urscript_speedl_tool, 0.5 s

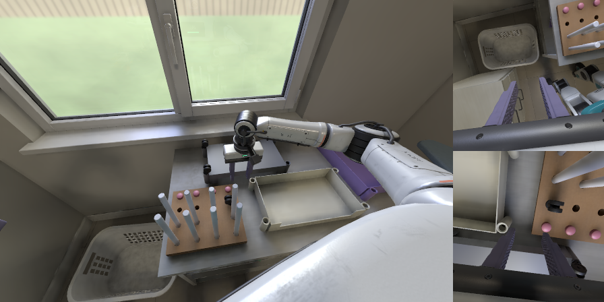R 55 503 373, 0 100 3, -99 0 -15, 54. L -385 241 81, -1 100 8, 100 0 9, 44. Base. Head -25 44. Camera 1375, 0 69 72, 100 0 0

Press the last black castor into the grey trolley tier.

speedl(in_tool([0.102, 0.103, 0.036, -0.01, 0.17, 0.00]), a=5) # right
rq_move(148) # right
speedl(in_tool([0.000, 0.000, 0.000, 0.00, 0.00, 0.00]), a=5) # left
rq_move(168) # left
set_base([0.000, 0.000, 0.000])
set_head([0.00, 0.00])
